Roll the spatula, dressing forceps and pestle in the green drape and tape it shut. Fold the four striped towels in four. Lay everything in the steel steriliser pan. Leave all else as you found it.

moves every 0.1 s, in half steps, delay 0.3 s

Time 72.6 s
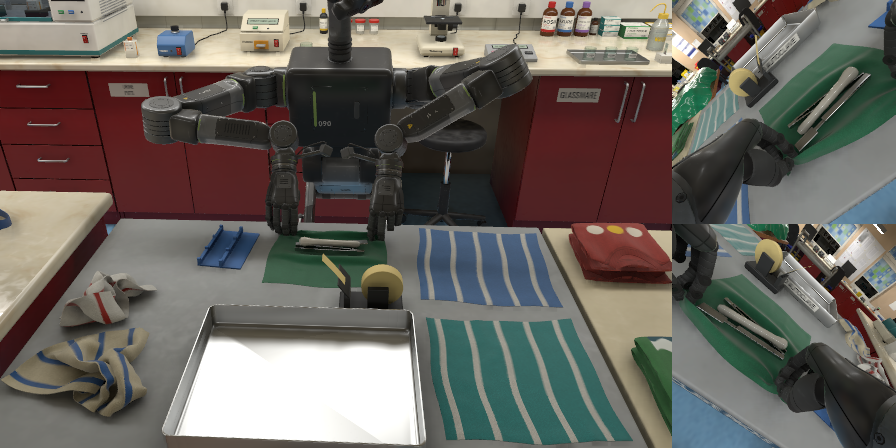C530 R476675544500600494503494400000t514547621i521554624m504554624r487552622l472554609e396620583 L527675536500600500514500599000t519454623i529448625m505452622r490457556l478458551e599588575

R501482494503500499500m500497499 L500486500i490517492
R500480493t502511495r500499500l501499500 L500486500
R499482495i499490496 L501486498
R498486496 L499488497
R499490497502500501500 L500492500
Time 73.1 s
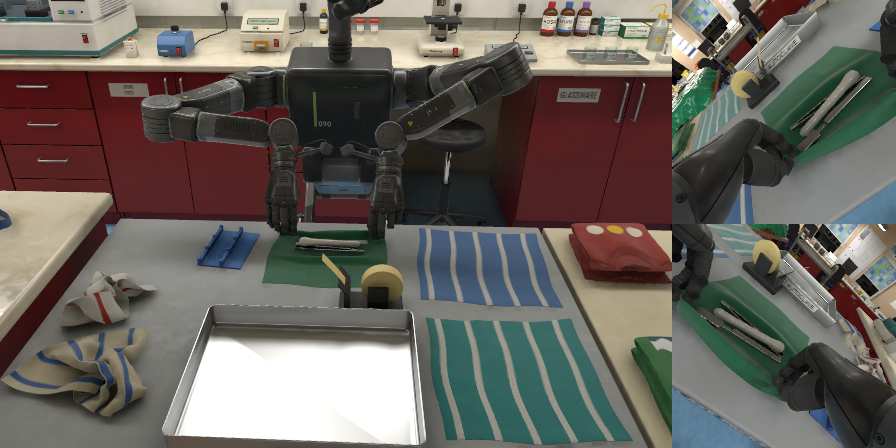C530 R475673542500600496502496400000t515548621i521555625m504554624r487551622l472553609e397619583 L527673536500600500514500599000t519454623i529448625m505452622r490457556l478458551e599587576

R501492498 L499494502
hold
hold
hold
hold
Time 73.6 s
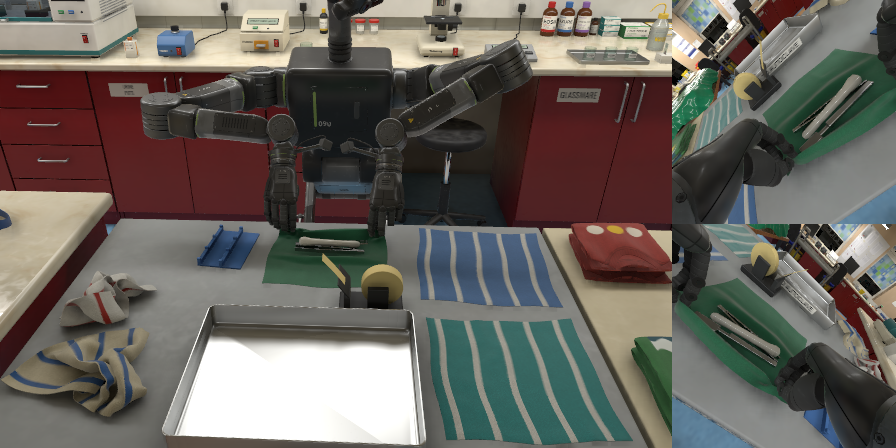C530 R475670541500600497502497400000t515548621i521555625m504554624r487550622l473552609e397617583 L527671535500600500514500599000t519454623i529448625m505452622r490457556l478458551e600586576

hold
R500496500 L500496500e505508499
R499494497 L501494498e508516498
R499490495 L502492497e510516499
R500488493 L500492496500498500500e506516497
R500484488503502499500 L500488493
R499482486 L500488493
R499484486503500499500 L501488491
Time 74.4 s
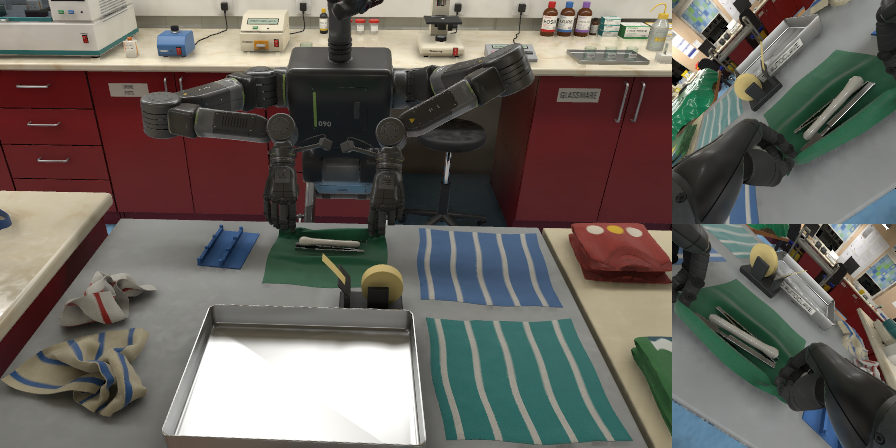C530 R475669540500600497502497400000t515548621i521555625m504554624r487550622l473552609e397617583 L527670535500600500514500599000t519454623i529448625m505452622r490457556l478458551e601588576

R499486486 L500488488
R497490485 L500490488
R498492483502500501500 L500492488
R498494483 L500492488498500499500
R499494481 L501492487
